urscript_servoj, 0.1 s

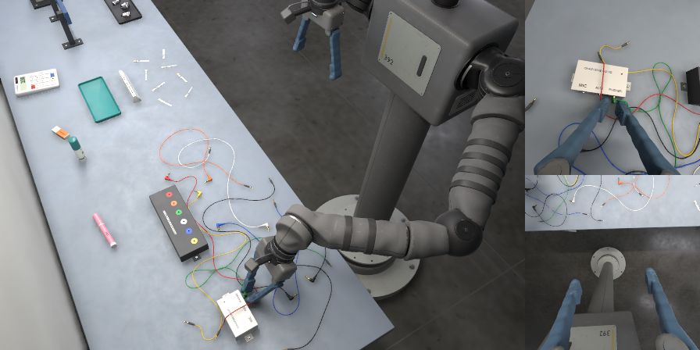R joints 115 33 -76 122 -101 126 -135, 327 -94 1194, 0 0 -100, 9 -100 0, 124. L joints 65 34 -70 79 73 -80 -116, 729 221 872, 50 -3 -87, -6 -100 0, 12. Camera 927 596 1926, -32 -50 -80, -84 54 -1
servoj([2.0130, 0.5843, -1.3179, 2.1295, -1.7636, 2.2069, -2.3573]) # right
rq_move(0) # right
servoj([1.1346, 0.6004, -1.2171, 1.3820, 1.2660, -1.4008, -2.0266]) # left
rq_move(230) # left

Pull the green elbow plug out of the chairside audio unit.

servoj([1.1342, 0.5974, -1.2171, 1.3757, 1.2637, -1.3976, -2.0305]) # left
